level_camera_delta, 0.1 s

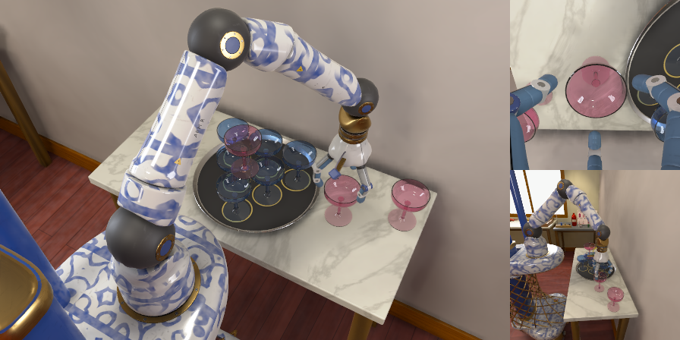R 181 872 726, 0 100 -1, -52 0 85, 98, tips 0 -57 147, 49 28 146, -50 28 147. Base. Camera 1011, -2 75 66, 100 3 0

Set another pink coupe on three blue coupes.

R500506501500500500501t500500500i500500500m500500500 B500500500
